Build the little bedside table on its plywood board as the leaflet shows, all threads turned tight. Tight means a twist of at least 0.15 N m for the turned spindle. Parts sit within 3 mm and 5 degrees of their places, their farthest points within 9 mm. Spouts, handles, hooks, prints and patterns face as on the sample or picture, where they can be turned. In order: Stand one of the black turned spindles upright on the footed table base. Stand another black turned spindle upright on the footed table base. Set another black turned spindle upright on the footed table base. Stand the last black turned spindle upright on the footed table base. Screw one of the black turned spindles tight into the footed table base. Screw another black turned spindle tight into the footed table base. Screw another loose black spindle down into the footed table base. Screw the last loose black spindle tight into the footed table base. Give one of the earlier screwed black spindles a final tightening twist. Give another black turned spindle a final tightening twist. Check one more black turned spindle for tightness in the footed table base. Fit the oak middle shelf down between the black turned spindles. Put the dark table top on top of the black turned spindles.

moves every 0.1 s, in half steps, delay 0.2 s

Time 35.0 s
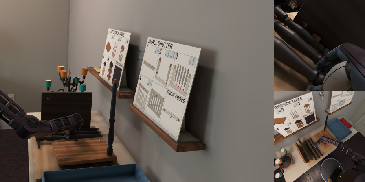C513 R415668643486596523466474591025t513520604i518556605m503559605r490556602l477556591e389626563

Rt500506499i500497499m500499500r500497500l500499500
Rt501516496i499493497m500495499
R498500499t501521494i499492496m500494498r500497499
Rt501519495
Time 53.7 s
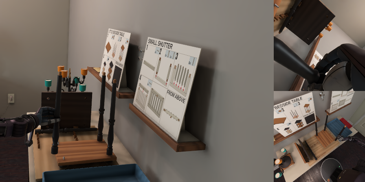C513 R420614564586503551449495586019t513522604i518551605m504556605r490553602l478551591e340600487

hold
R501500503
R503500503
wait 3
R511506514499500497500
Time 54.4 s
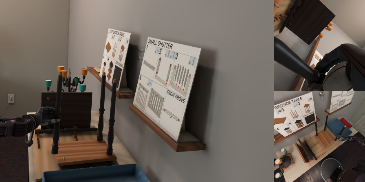C513 R421614564586503551449495586019t514522604i518551605m504556605r490553603l478551591e340600487

R523514521500500496500
R532520527501500494500
R530520526502500495500
R522518520
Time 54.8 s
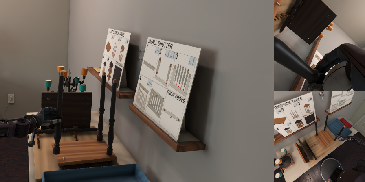C513 R423615566586502551449496586019t513522604i518551605m504556605r490553603l478551591e343601488

R512514512m499491496r500495498
R504508506
hold
hold
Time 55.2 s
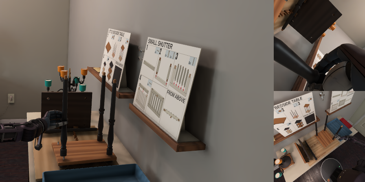C513 R427619570586499551449496586019t513522604i518551605m504556605r490552602l478551591e348606491

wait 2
R497500501
R497502497
R498504495
R502506495
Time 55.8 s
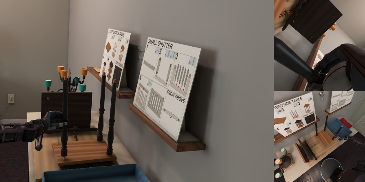C513 R428619570586499551449496586019t514522604i518551605m503555605r489552602l478551591e348606491

R504506500
R504506502
R503504503t497525490
R500504504497500501500
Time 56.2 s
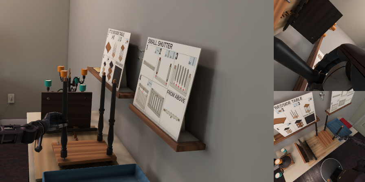C513 R428620569586499551449496586019t514522604i518551605m503555605r489552602l478551591e348606491

R499506506
R499506506497500501500
R500508504
R499508502
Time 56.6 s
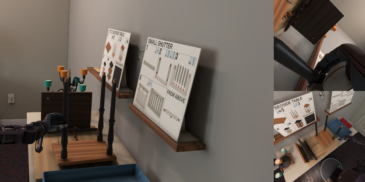C513 R428621569586500551449496586019t513522604i518551605m503556605r489552602l478551591e349606491

R499508502
R499498502i500491497r501496499l499500500
R499498502
hold
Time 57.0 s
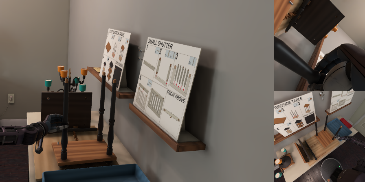C513 R428622569586500551449497586019t512522604i517551605m502556605r489552602l478551591e349607491

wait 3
Rt498520493i500492498m501493497r500496499l500499500
Rt499508498i500497499m501497499r500499500
Rt500499500i500501500m500501500r500501500l500501500
Rt500497500i500503500m499503500r500503500l500503500
Rt499496500i500505500m499505500r500505500l500506500
Rt499489500i500515500m500512500r500511500l498515500
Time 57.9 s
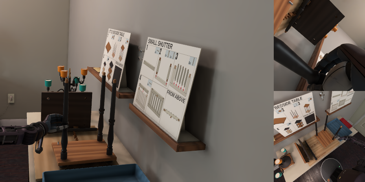C513 R428622569586500551449497586022t513520604i518553605m503557605r490553603l478551592e349607491

Ri500513500m501509500r500511500l499514500
Rt500494500r500510500l500510500
Rt500499500i500503500m501501500l501505500
hold
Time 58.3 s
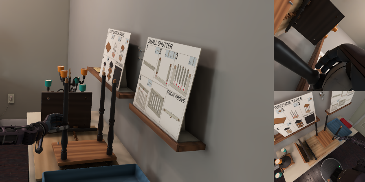C513 R428622569586500551449497586044t512510604i518566605m503567605r490564603l476566592e349607491

hold
hold
R482500492
R462500481
R447500472
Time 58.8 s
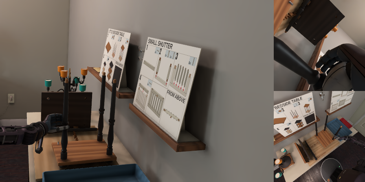C513 R428622569586500551449497586044t512510604i518568605m503568605r490568603l477569592e349607491

R444498469
R453500473
R465500480
R482500492
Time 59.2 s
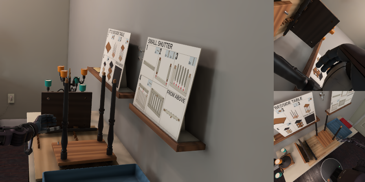C513 R418622563586501551449497586044t512511604i518568605m503568605r490568603l477569592e339605489

R494500499
hold
hold
B500504496
B501517485
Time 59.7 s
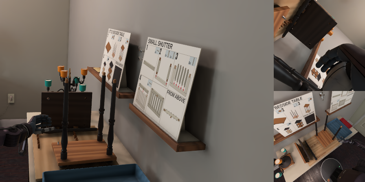C513 R415622561586500551449497586044t512511604i518568605m503568605r490568603l477569592e333605488

B502533470
B503544460
B503547458
B502539465
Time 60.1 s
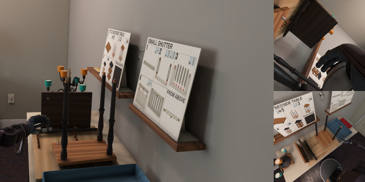C513 R411623561588500547453496588044t512511604i518568605m503568605r490568603l477569592e326605493

B501525478
hold
hold
hold
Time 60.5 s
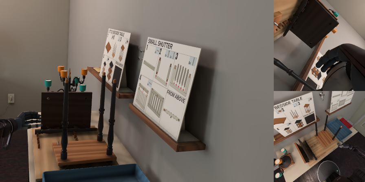C513 R400622567593500538462497593044t512511604i518568605m503568605r490568603l477569592e309605505

hold
hold
hold
hold
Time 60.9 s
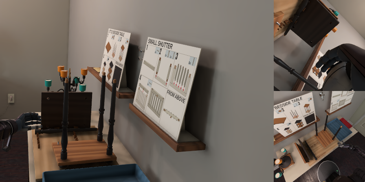C513 R401622565593500538462497592044t512511604i518568605m503568605r490568603l477569592e309605505

hold
R502504523497498510500
R504510547497496520500t500501500
R504516569496492530500
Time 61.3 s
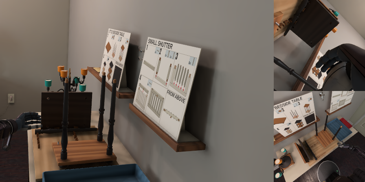C513 R401622566593500538462497592044t512511604i518568605m503568605r490568603l477569592e309605505

R507520581494490536500
R507522587493490540500
R505520586494490538500t500501500i500499500r500499500
R503518573493492531500
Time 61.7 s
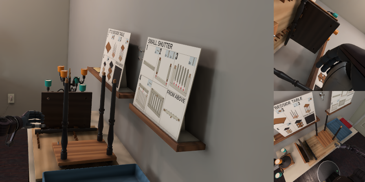C513 R402626577589517542459492591044t512511604i518568605m503568605r490568603l477569592e320599503

R503514557495494526500
R503512549496494522500
R502510546497494520500
R503510540497496518500
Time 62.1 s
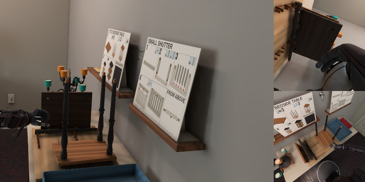C513 R402630592581538545457486589043t512512604i518567605m503568605r490567603l477569592e339591503

R503508534498496516500
R502508532498496514500
R502506532496496513500
R502508532496496513500
